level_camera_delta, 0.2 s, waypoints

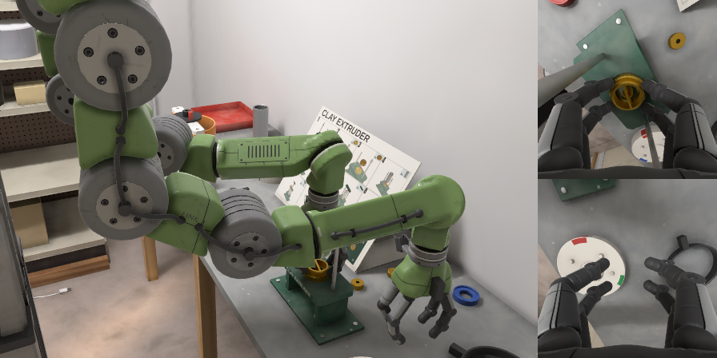R 264 634 672, 0 100 0, 97 0 25, 45, tips 19 -31 147, 18 31 146, -18 31 147, -18 -31 146. L 116 648 866, 0 100 0, 99 0 -12, 36, tips 19 26 146, 18 -26 147, -18 -27 147, -18 27 146. Base. Camera 756, 1 46 89, 100 -2 0

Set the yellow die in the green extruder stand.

R500500500500500500501i500500500m500500499r500500500 L500500500500500500507t500504500i500497500m500496500r500504500 B500500500
